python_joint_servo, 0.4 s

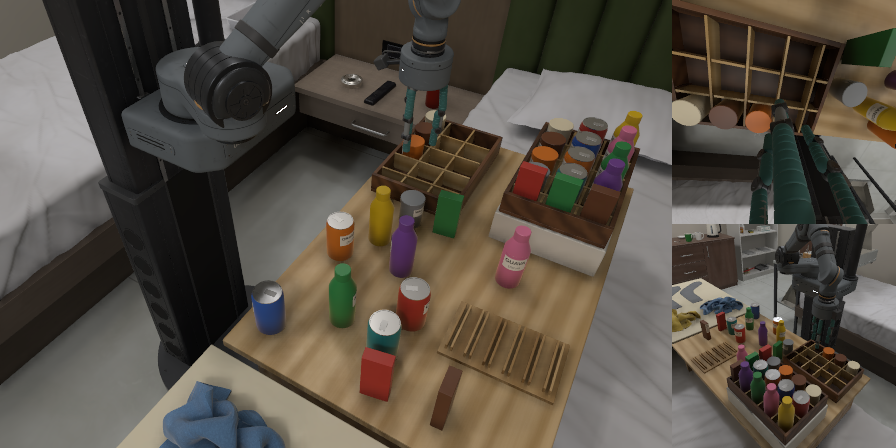R joints 27 -93 43 92 -14 52 -1, 363 304 915, -1 0 -100, 81 -59 0, 58. Torso joints 787. Base. Camera 719 -603 1562, -38 62 -69, 85 53 0
arm.servo_j([0.467, -1.626, 0.749, 1.612, -0.237, 0.916, -0.023])
arm.gripper.move(0.058)
torso.move(0.787)
base.move(0.000, 0.000, 0.000)

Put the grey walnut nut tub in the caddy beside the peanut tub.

arm.servo_j([0.647, -1.693, 0.733, 1.644, -0.237, 0.898, 0.474])
arm.gripper.move(0.061)
torso.move(0.786)
